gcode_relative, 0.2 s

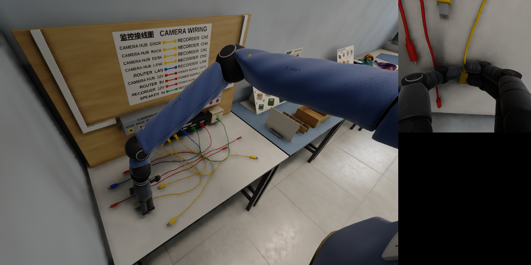R 712 80 3, 2 12 -99, -99 14 0, 6, tips 0 -17 158, 15 8 159, -15 15 160. Base. Camera 288 185 822, 51 -53 -68, -68 -73 6

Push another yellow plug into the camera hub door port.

G91 G1 X0.0 Y0.0 Z0.0 A0.0 B0.0 C0.0 S0.0
M100 (index) 0.0 -1.0 -0.1
